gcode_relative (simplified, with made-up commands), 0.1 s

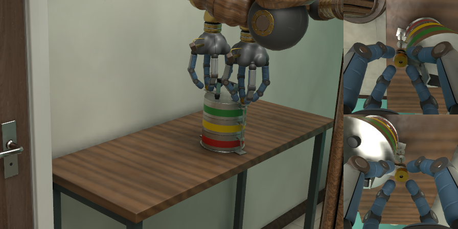R 583 -235 197, 0 0 -100, 73 -68 0, 37, tips 0 -29 179, 28 0 179, 0 28 179, -28 0 179. L 413 -194 197, 0 0 -100, 68 73 0, 36, tips 0 28 179, 28 0 179, 0 -28 179, -28 0 179. Camera -506 1327 711, 59 -74 -32, -77 -63 4

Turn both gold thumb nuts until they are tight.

T1 G91 G1 X-0.1 Y0.2 Z-0.4 A0.0 B0.0 C0.0 S30.9
T1 M100 (thumb) 0.0 3.6 0.0
T1 M100 (index) -2.2 0.0 0.0
T1 M100 (middle) 0.0 -2.2 0.0
T1 M100 (ring) 2.2 0.0 0.0
T2 G91 G1 X-0.3 Y0.1 Z-0.9 A0.0 B0.0 C0.0 S30.1
T2 M100 (thumb) 0.0 -2.5 0.0
T2 M100 (index) -2.7 0.1 -0.1
T2 M100 (middle) 0.0 2.7 -0.1
T2 M100 (ring) 2.7 0.1 -0.1
